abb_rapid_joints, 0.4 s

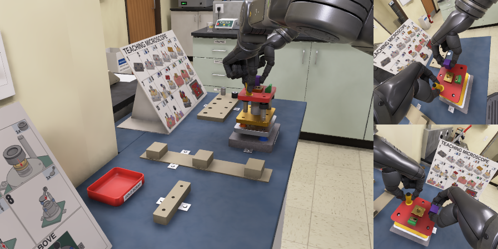R joints 115 39 -100 124 67 -66 101, 442 -43 174, 1 32 -95, 100 -2 1, 16, tips 17 31 124, 24 62 125, 5 62 125, -10 43 56, -21 41 51. L joints 124 38 -113 110 106 -42 26, 448 40 176, -14 -13 -98, -71 71 1, 2, tips 10 -33 124, 17 -56 125, 7 -45 63, -10 -43 56, -22 -42 51. Torso joints 260. Base. Camera 265 906 439, 36 -85 -40, -92 -38 -2
T_ROB_R: MoveAbsJ [115.0,39.1,-100.0,124.4,66.5,-66.4,100.7], vmax, fine, tool0;
T_ROB_R: g_MoveTo 15.8;
T_ROB_R: Set_thumb [16.6,31.2,123.9];
T_ROB_R: Set_index [23.9,62.1,125.3];
T_ROB_R: Set_middle [5.3,61.8,124.9];
T_ROB_R: Set_ring [-9.8,42.9,56.2];
T_ROB_R: Set_little [-21.4,41.4,51.2];
T_ROB_L: MoveAbsJ [123.7,38.2,-113.1,109.5,105.8,-41.6,25.8], vmax, fine, tool0;
T_ROB_L: g_MoveTo 1.9;
T_ROB_L: Set_thumb [9.6,-33.2,123.6];
T_ROB_L: Set_index [17.0,-55.5,125.1];
T_ROB_L: Set_middle [6.7,-44.6,63.1];
T_ROB_L: Set_ring [-9.8,-42.8,56.2];
T_ROB_L: Set_little [-22.1,-41.8,51.5];
Set_torso [259.7];
Set_base [0.0,0.0,0.0];

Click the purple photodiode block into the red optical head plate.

T_ROB_R: MoveAbsJ [113.4,39.0,-100.9,124.6,64.4,-66.1,101.7], vmax, fine, tool0;
T_ROB_R: g_MoveTo 0.8;
T_ROB_R: Set_thumb [20.4,63.0,110.1];
T_ROB_R: Set_index [21.3,46.6,119.9];
T_ROB_R: Set_middle [5.0,45.4,117.2];
T_ROB_R: Set_ring [-9.9,43.1,56.2];
T_ROB_R: Set_little [-21.1,41.4,51.2];
T_ROB_L: MoveAbsJ [123.4,37.7,-115.2,109.8,105.0,-39.8,25.9], vmax, fine, tool0;
T_ROB_L: g_MoveTo 0.0;
T_ROB_L: Set_thumb [18.3,-65.4,109.4];
T_ROB_L: Set_index [22.1,-24.7,108.3];
T_ROB_L: Set_middle [6.6,-44.6,62.8];
T_ROB_L: Set_ring [-9.9,-42.9,55.8];
T_ROB_L: Set_little [-21.8,-41.9,51.5];
Set_base [0.0,-0.1,0.0];
